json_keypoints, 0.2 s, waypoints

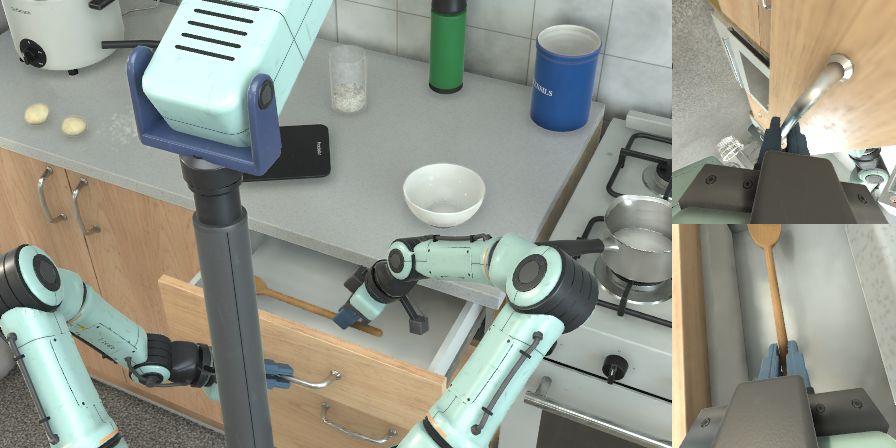R 372 -130 829, 30 48 -83, 85 -53 0, 12. L 271 -18 805, 15 -88 -46, 52 -32 79, 12. Camera -738 -90 1987, 76 -2 -65, -6 -100 -4
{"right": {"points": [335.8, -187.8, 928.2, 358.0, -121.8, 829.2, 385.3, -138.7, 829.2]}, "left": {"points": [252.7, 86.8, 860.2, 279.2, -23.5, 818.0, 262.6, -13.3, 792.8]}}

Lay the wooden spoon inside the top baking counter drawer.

{"right": {"points": [335.5, -187.6, 892.2, 363.0, -124.8, 793.2, 380.3, -135.7, 793.2]}, "left": {"points": [251.7, 86.8, 858.5, 274.9, -21.6, 811.4, 264.1, -14.9, 795.3]}}
